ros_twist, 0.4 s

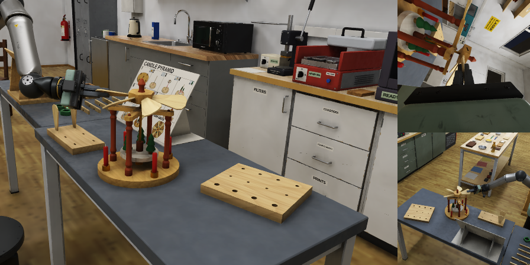R 353 -702 245, 75 -66 -3, 33 34 88, 3. Base. Camera -87 -1744 494, 58 75 -31, 80 -60 5

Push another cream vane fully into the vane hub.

twist: {linear: {x: -0.040, y: -0.065, z: 0.000}, angular: {x: 0.00, y: 0.00, z: 0.72}}
gripper: {position: 0.000}
cmd_vel: {linear: {x: 0.000, y: 0.000}, angular: {z: 0.000}}
